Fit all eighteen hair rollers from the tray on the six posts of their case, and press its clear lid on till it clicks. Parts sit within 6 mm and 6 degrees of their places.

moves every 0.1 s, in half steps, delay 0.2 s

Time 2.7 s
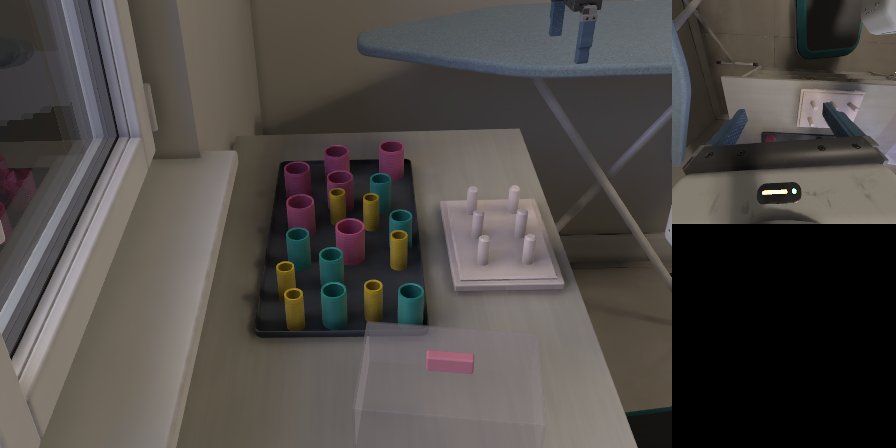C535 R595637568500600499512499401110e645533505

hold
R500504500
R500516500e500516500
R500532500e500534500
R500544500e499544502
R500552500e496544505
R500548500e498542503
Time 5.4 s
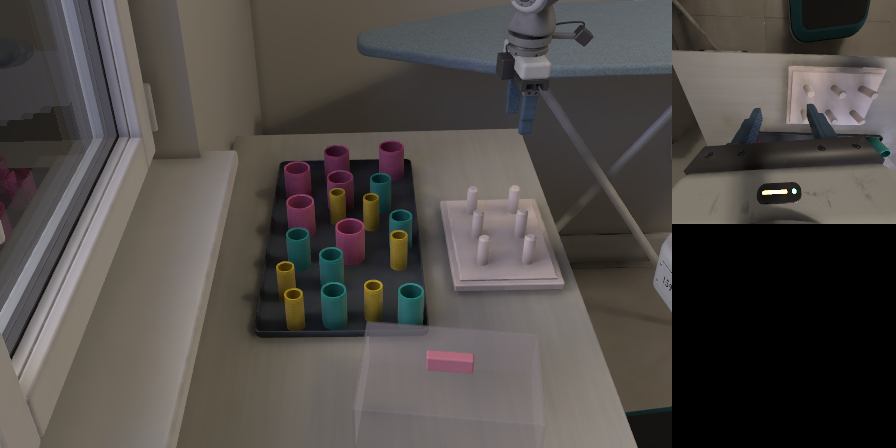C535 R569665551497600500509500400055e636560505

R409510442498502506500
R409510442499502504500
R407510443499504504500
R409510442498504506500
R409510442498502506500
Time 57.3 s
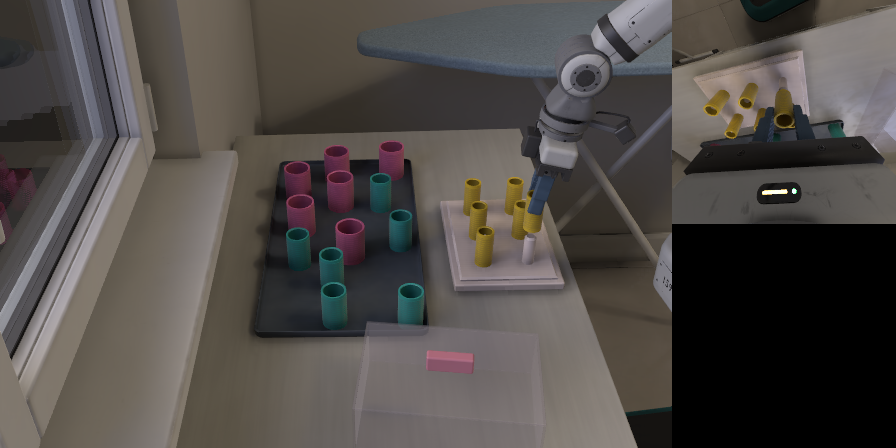C535 R571675504483598503484500401026e652557492

R500534500
R500542500
R500546500
R500544500
R500534500
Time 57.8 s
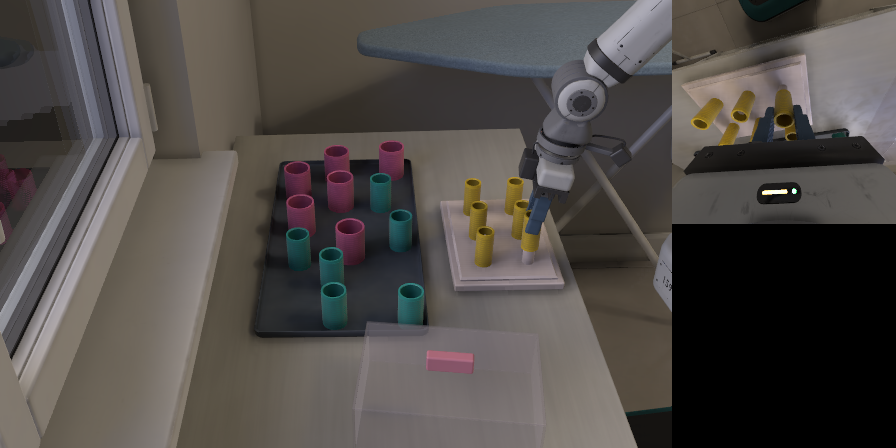C535 R572684504483598503484500401026e645557493

R500520500500500500510
R500508500
hold
hold
hold
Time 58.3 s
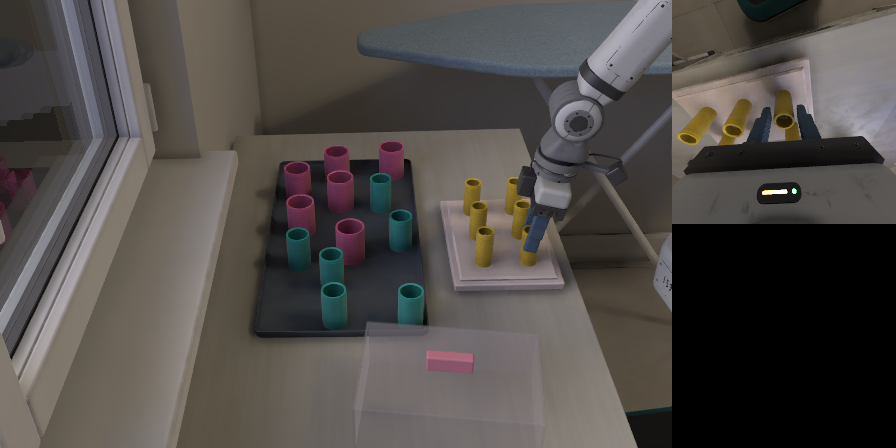C535 R572691504483598503484500401036e637559494

hold
R500474500
R496448502
R475438503
R445446505500500500510
R418466507
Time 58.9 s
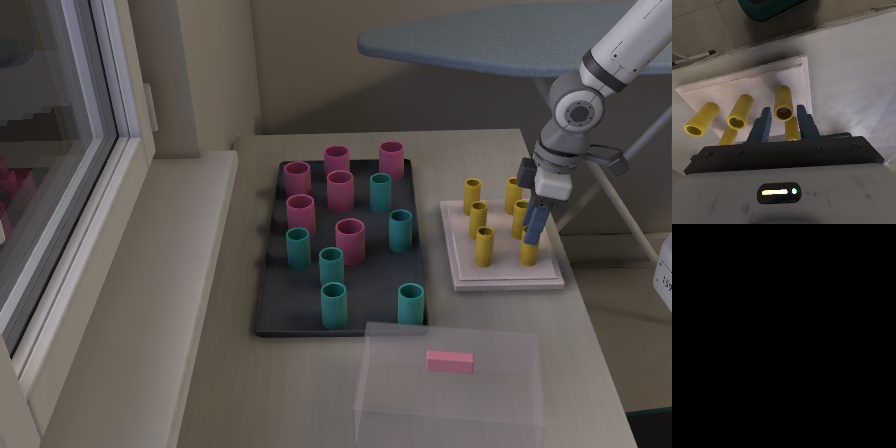C535 R571683505483598503484500401036e643558493

R404486509
R399496510500498500500
R399500510
R399500510
R397500511
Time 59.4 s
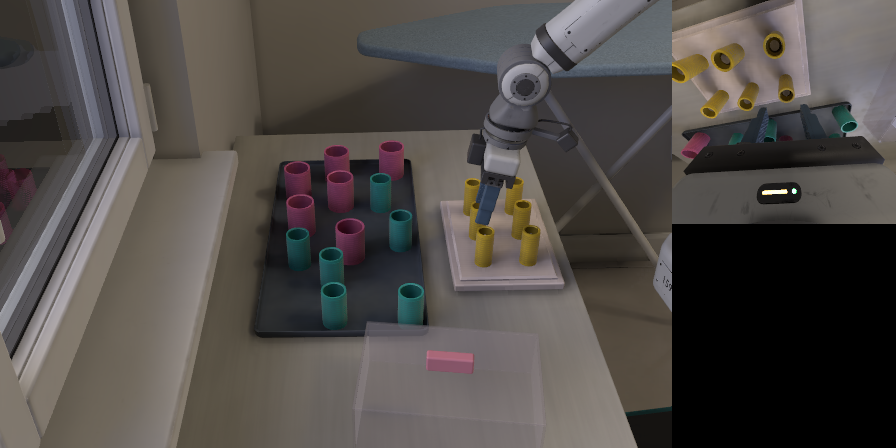C535 R550677507483599503485500401046e631560495

R399500510500498500500
R399500510
R399500510
R399500510500498503500
R399500510
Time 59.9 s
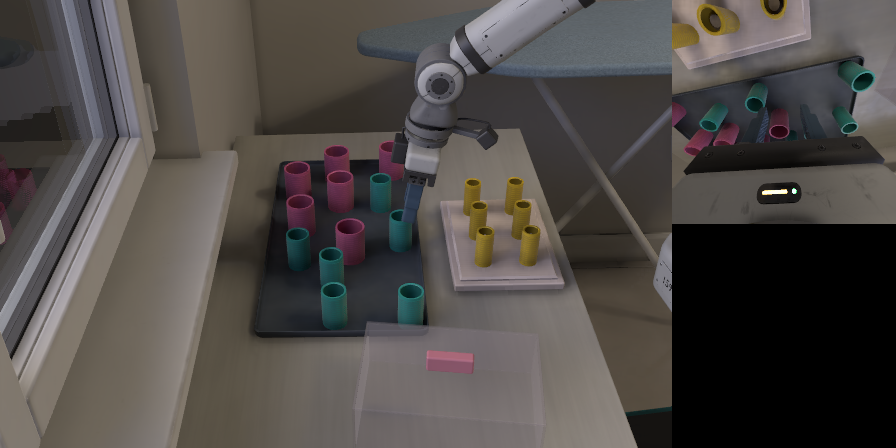C535 R522677509484599503486500401046e608569497

R399500510
R401506509
R404512509500498500500
R420520509
R439528506
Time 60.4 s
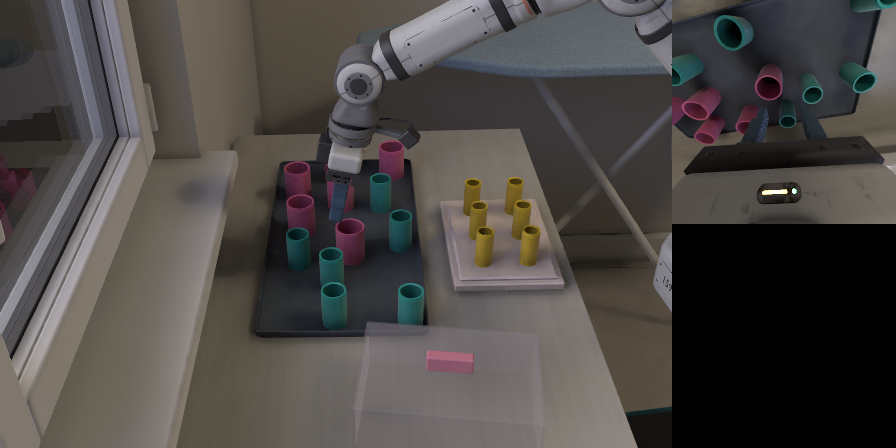C535 R494678512483599502487500401046e588583500

R465526503
R486522502
R497514500
R500508500
R500504500
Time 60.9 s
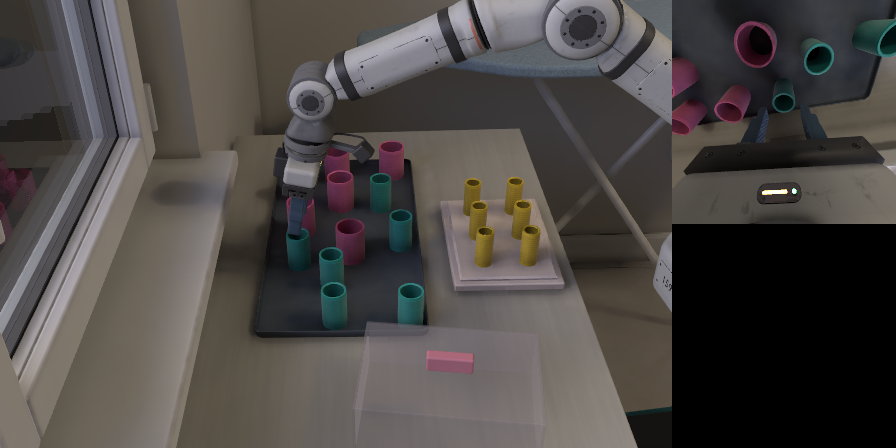C535 R479685513484599502488500401046e576596501

R502502501
hold
hold
hold
R500508500
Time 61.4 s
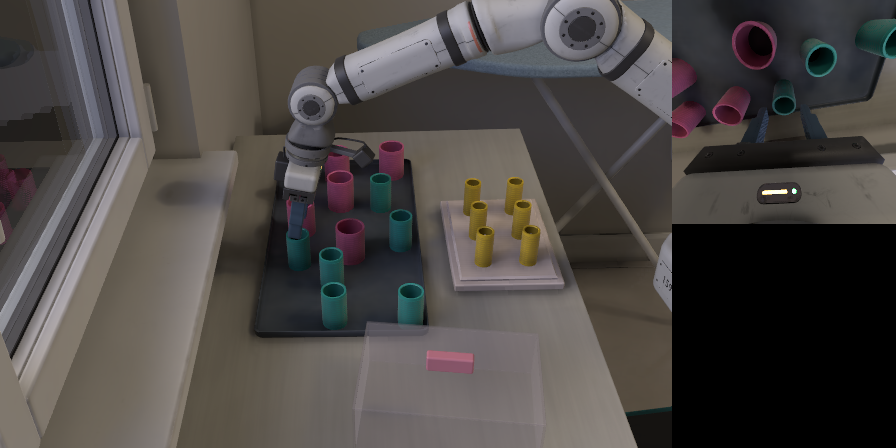C535 R480686513483599502488500401046e576596501

R500520500
R499532502
R499538502
R500532500
R500520500
R500508500
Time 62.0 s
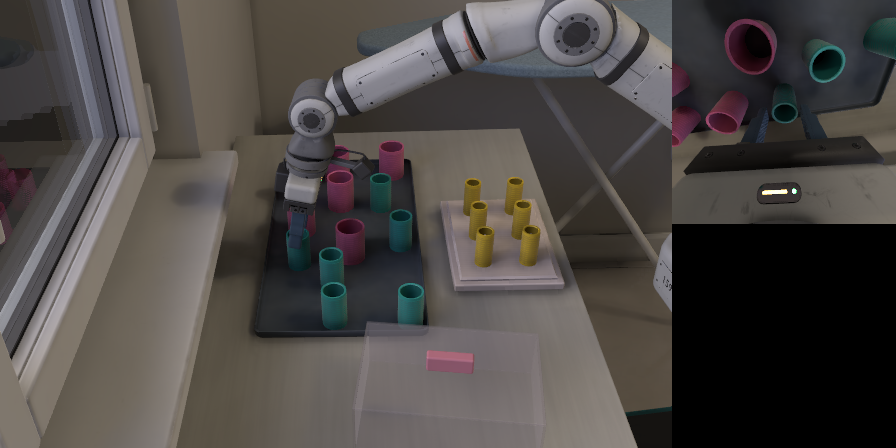C535 R479692513483599502488500401046e574599501

R500502500
R500500500499500502487
hold
hold
hold
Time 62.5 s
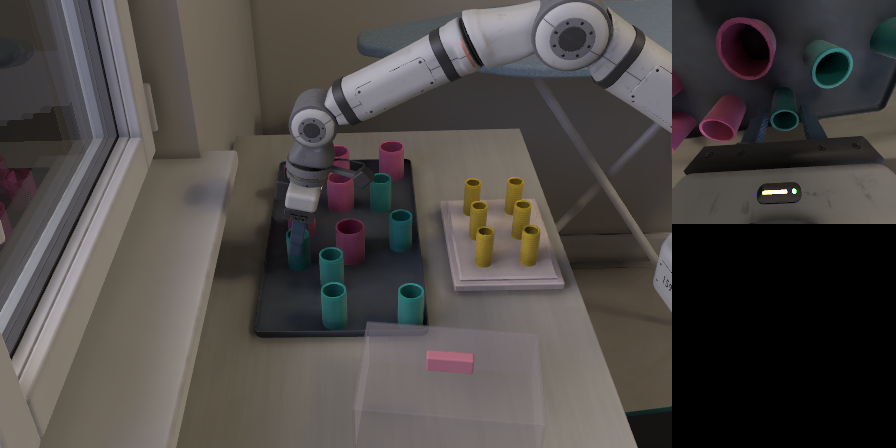C535 R479695513483599502488500401046e574600501

hold
hold
R500498500500500500496
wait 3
R500482500
R501462498
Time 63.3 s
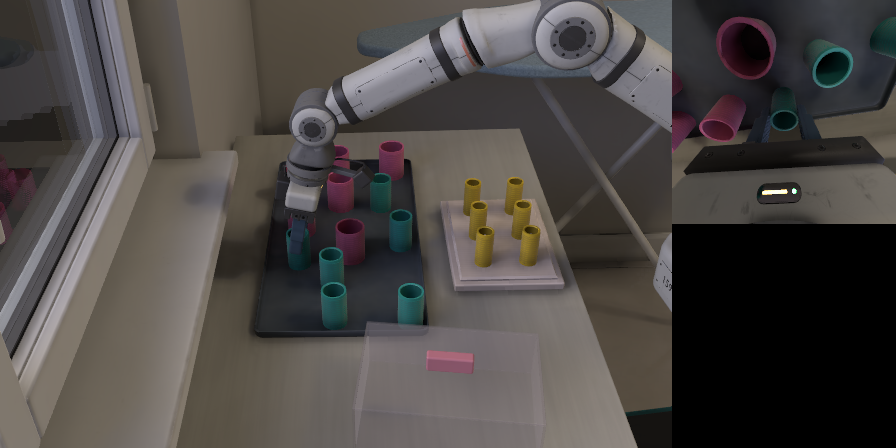C535 R479694513483598502488500401037e574600501

R503430500
R508408503
R530402511501502498500
R554412519501504498500
R578438527500508500500
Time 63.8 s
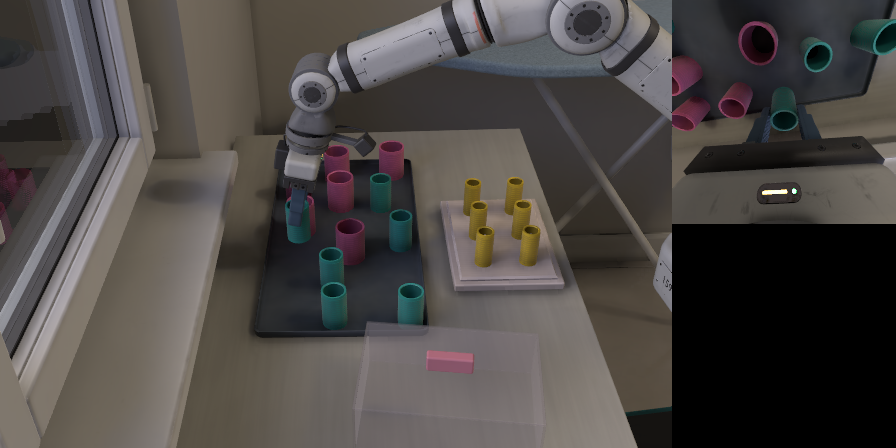C535 R480678514483598502488500401037e578595501

R594464535500512500500
R602484539500516500500
R605496538498516499500
R606500539500516497500
R606500539501514498500
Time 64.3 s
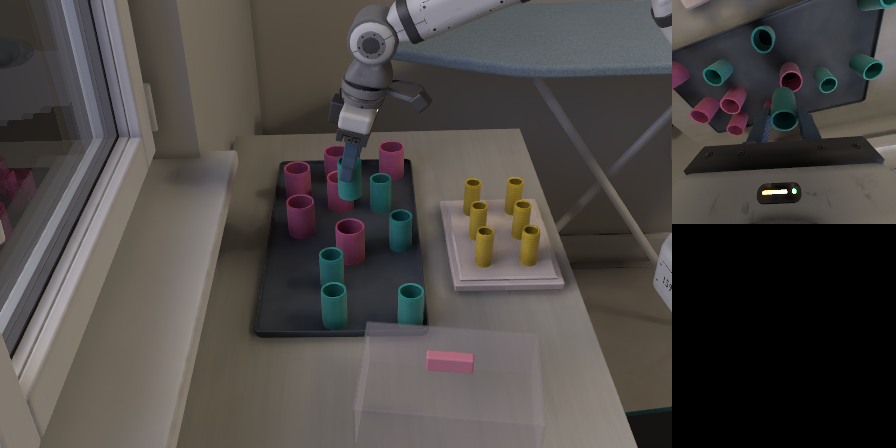C535 R504666522482598504477500403037e597576502

R605498538501514498500
R605500538500516500500
R605500538500516500500
R605500538500514497500
R593502534500512497500
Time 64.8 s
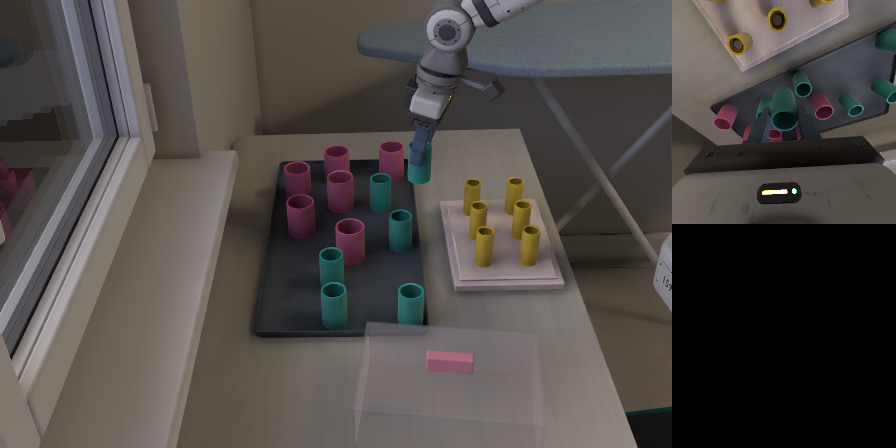C535 R536666534483598506462500407037e622563503

R576506529501510498500
R551508519
R527508511
R509508505
R503508502
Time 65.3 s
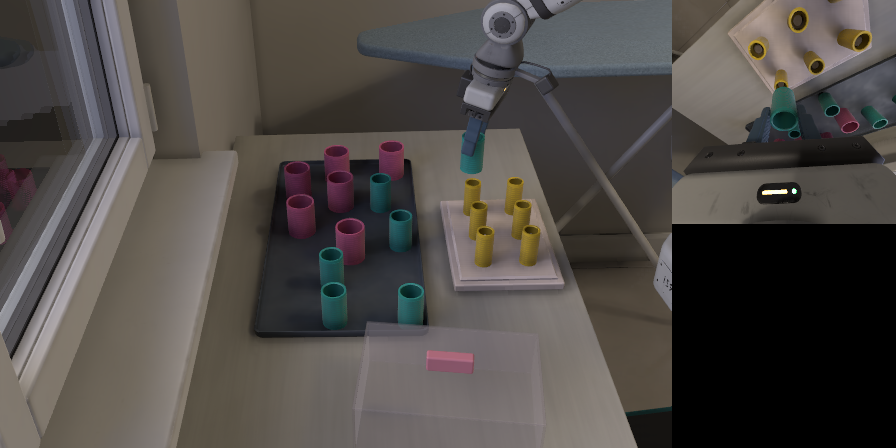C535 R553668541484598508456500410037e633560502

R500506500
hold
hold
R500500500
hold
hold
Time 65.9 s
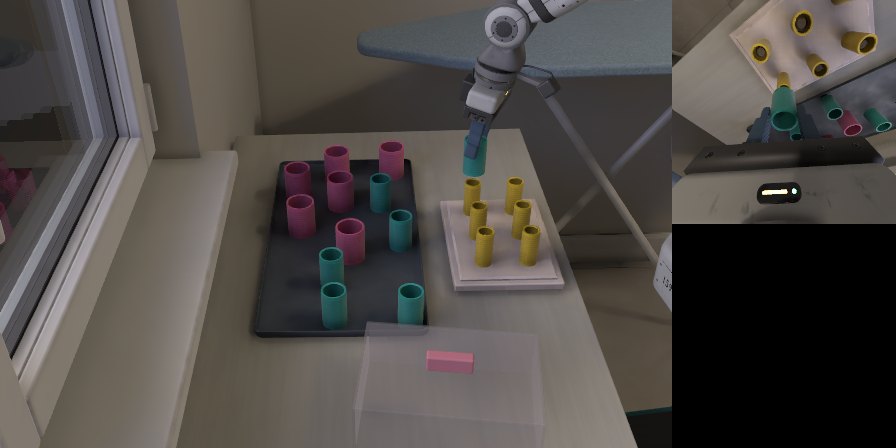C535 R554669541485598508456500410037e632560502

R500510500
R501520498
R500526497
R500524497
R500520500
R500516500
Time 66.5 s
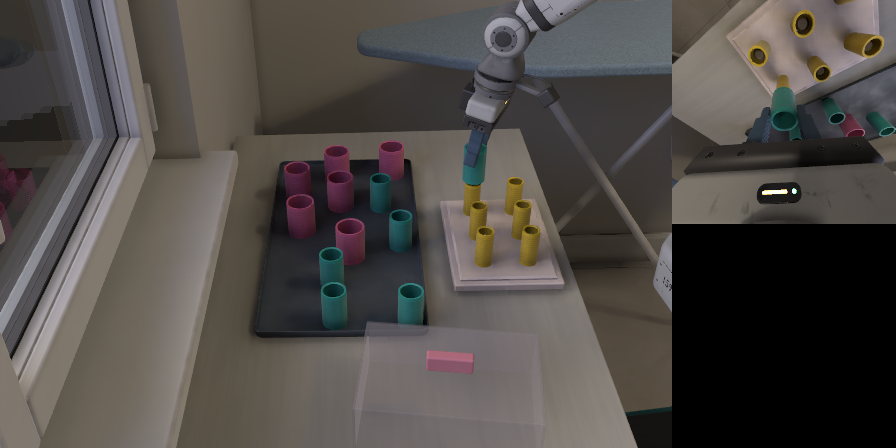C535 R554674540485598508456500410037e630561504

hold
R500502500
hold
hold
R500510500
R500522500
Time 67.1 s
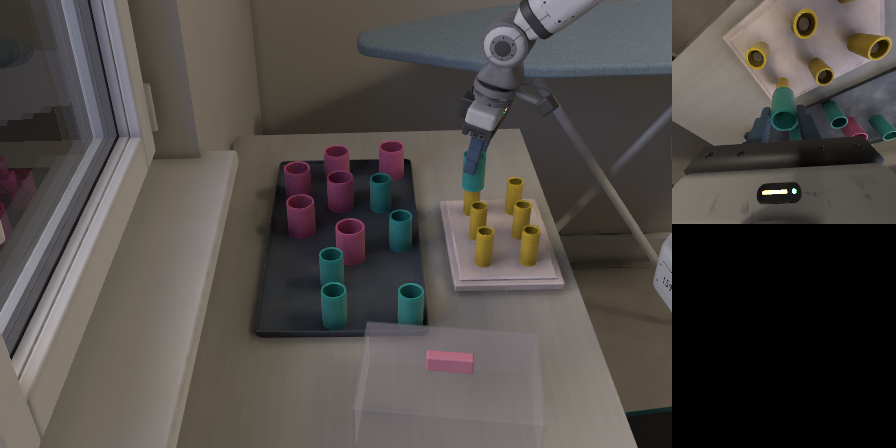C535 R554677540485598508456500410037e629561504

R500538500
R500548500
R500548500
R500538500
R500524500
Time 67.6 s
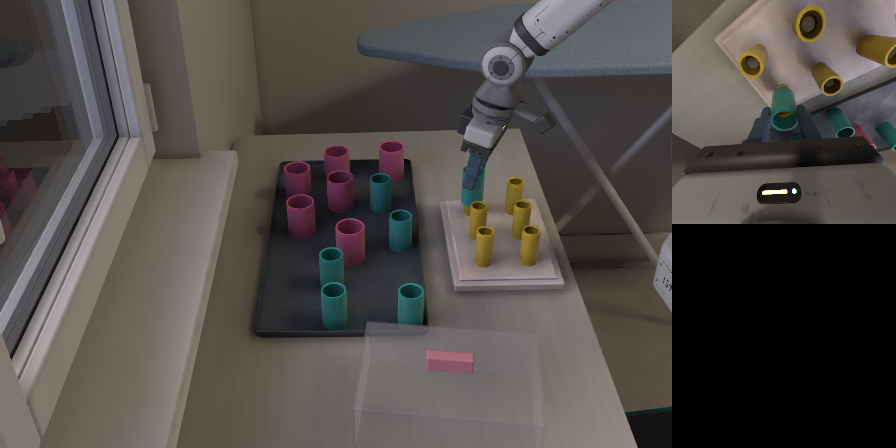C535 R554686540485599508456500410037e624563506

R502514501500500500510
hold
R501504498
R500502500
hold
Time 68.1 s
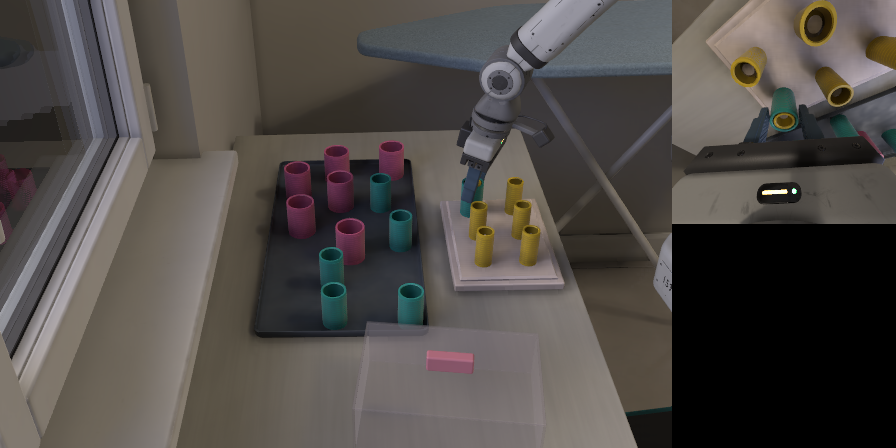C535 R554690541485599508456500410046e620565508

hold
hold
R500474500
R495448496
R476438482500498500500
R452444468500494500500
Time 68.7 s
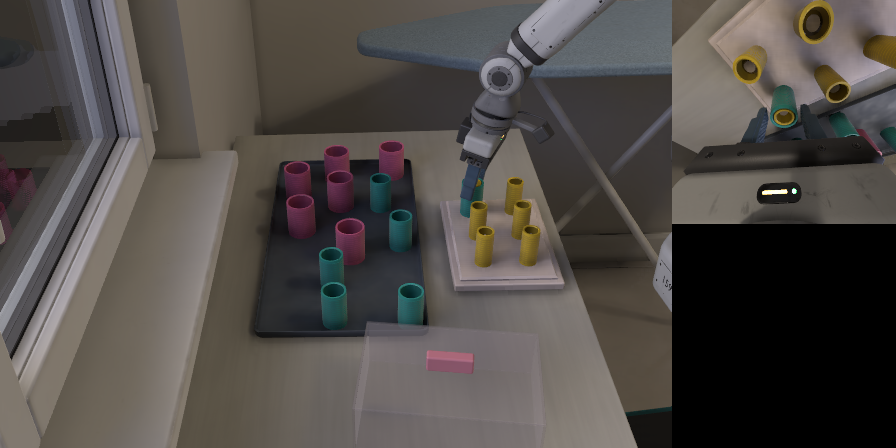C535 R554687541485599508456500410047e621564508

R430464453500488500500
R416484445500484500500
R410496440500480500500
R410500440499480502500
R413500440499480502500
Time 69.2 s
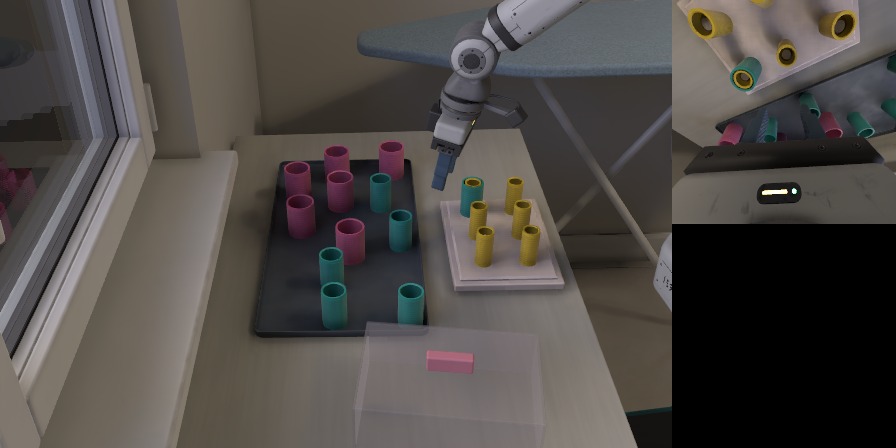C535 R537677529484599507465501406047e620564503

R413500440499480502500
R410500440500480500500
R411500441500480500500
R411506441499480502500
R416512442499482502500
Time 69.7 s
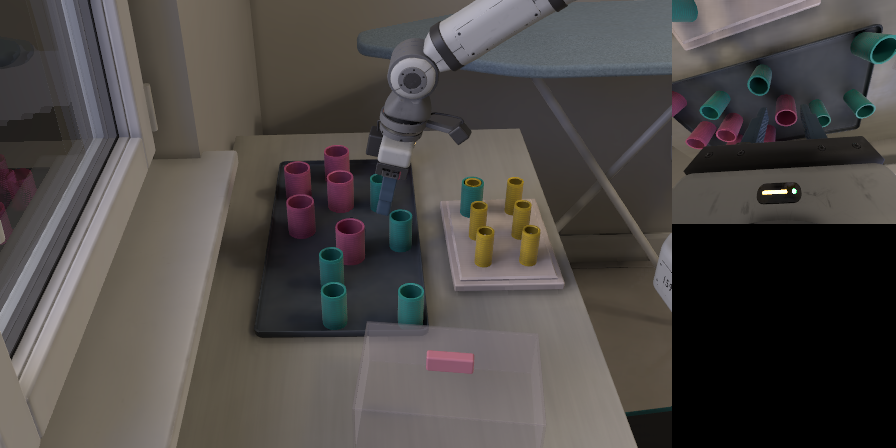C535 R513677513483599504483501401047e604572499

R428522452499488502500
R445530463499494502500
R469528478
R488522493
R497514500
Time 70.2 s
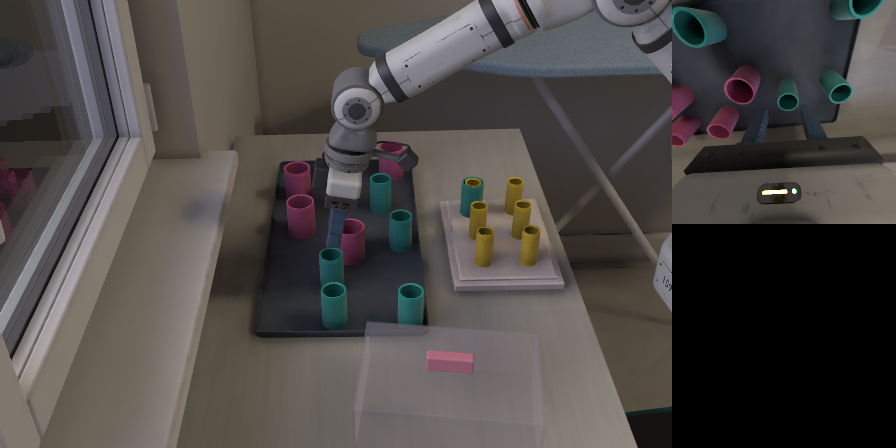C535 R494682500483599501495500400047e588583495

R500510500
R500506500
hold
R502500501
hold
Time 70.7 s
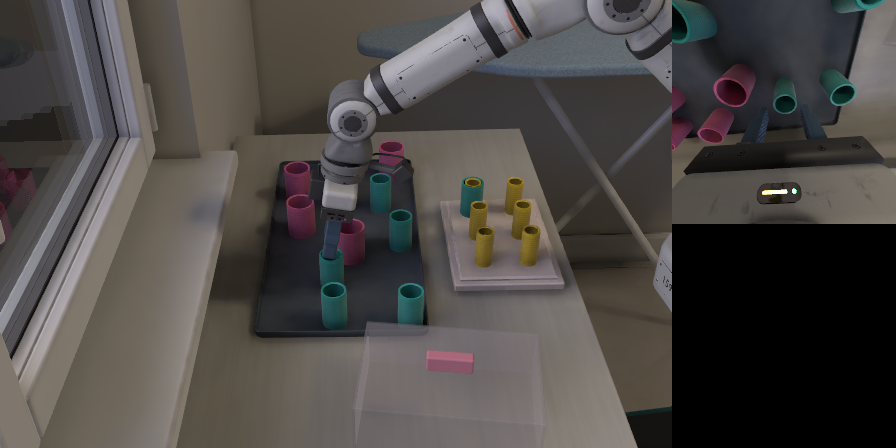C535 R493685499482598501495500400047e586585495

hold
R500508500
R501520498
R500532497
R500538497
R501532498
R500520500
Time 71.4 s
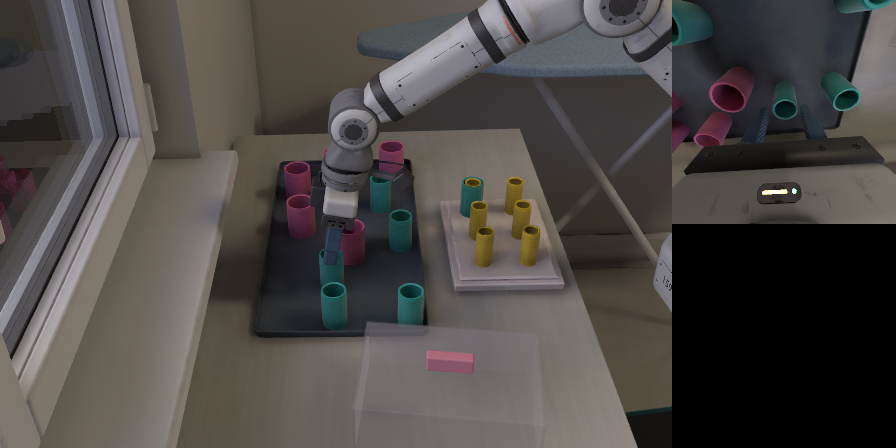C535 R493690499482598501495500400047e584587495

R500508500
hold
hold
R500498500500500500487
hold
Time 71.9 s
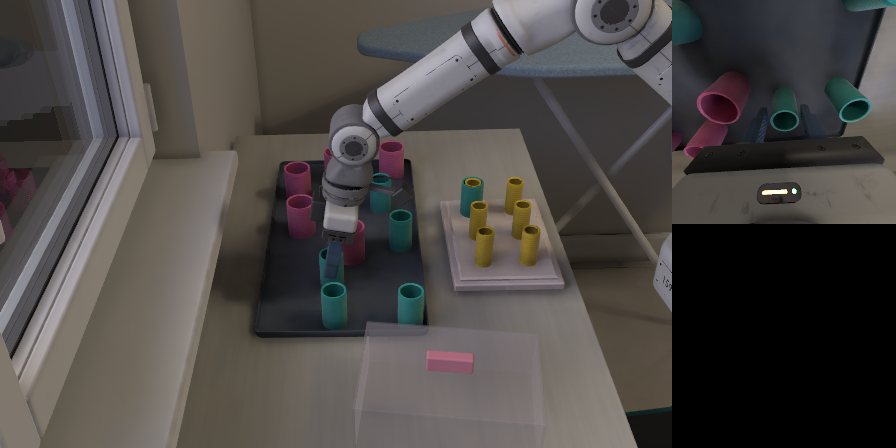C535 R493695499483598501495500400047e582589495

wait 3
R500500500500500500496
hold
hold
R500482500
R500462500
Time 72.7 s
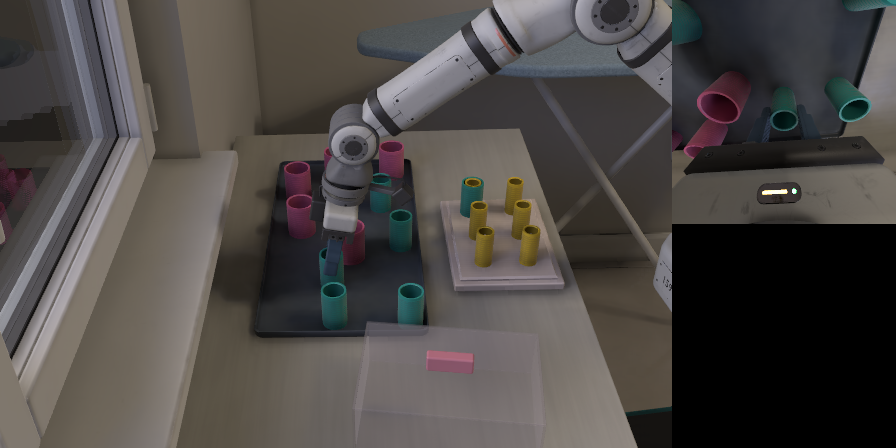C535 R493695499483598501495500400036e582589495

R503432500
R509410502
R525402510
R548410520500502500500
R574436529500508500500
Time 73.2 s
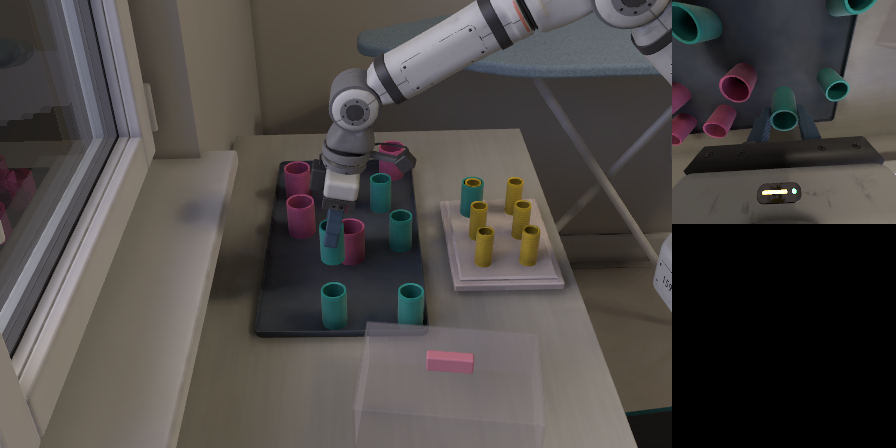C535 R494678499482598501495500400036e588583494

R591462536501512498500
R599484539500514497500
R602496539500514497500
R602500539500514500500
R603500540500514500500
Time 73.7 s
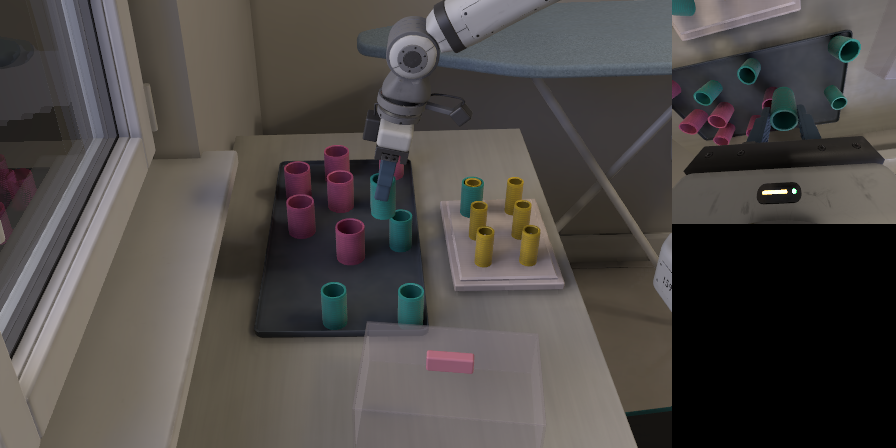C535 R516666508483598502486500401036e608569496

R603500540501514498500
R602500539501514498500
R590502534501512498500
R574506529500508497500
R548510520
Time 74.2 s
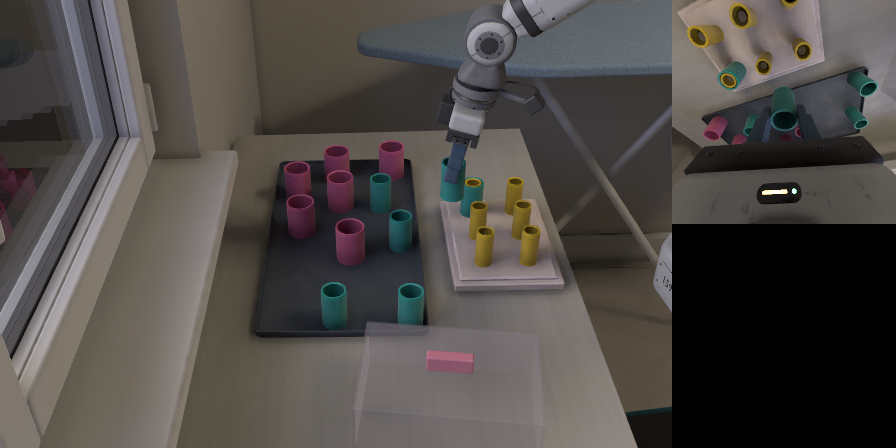C535 R544666519483598505473500404036e629560497

R527510511500502500500
R512508504
R502506501
R499504502
R500504500
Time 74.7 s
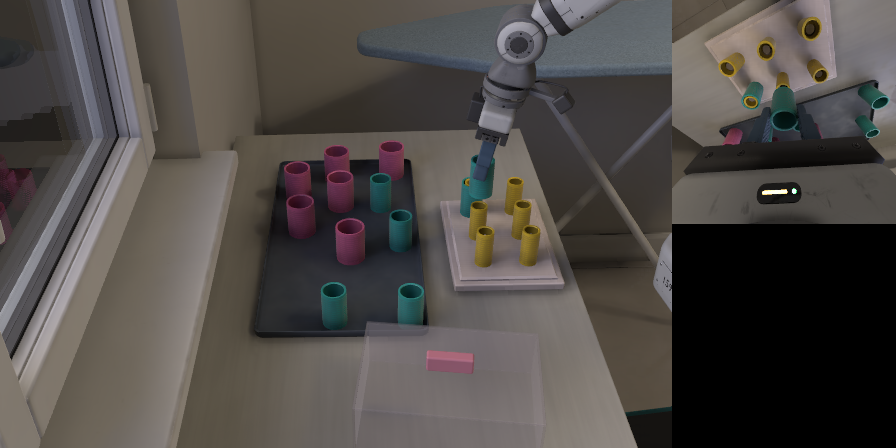C535 R554669523483598505470500405036e637559497

hold
hold
hold
R500510500
R500522500
R502528501
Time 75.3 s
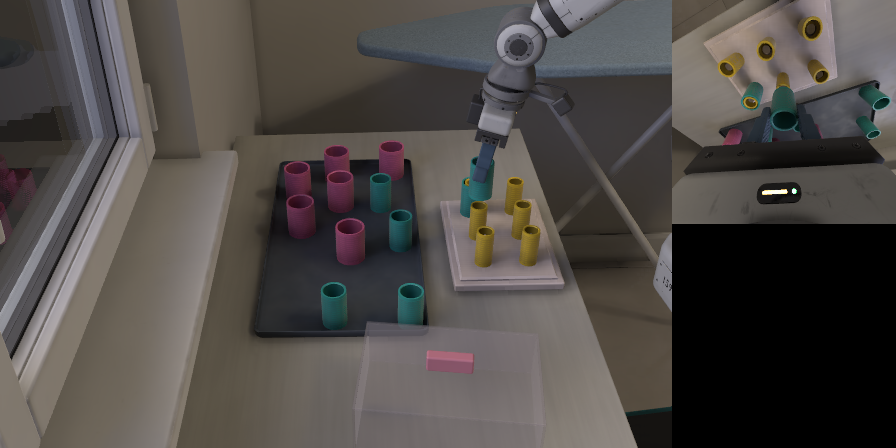C535 R554669523483598505470500405036e637559497

R502528501
R500538500
R500552500
R500560500
R500556500
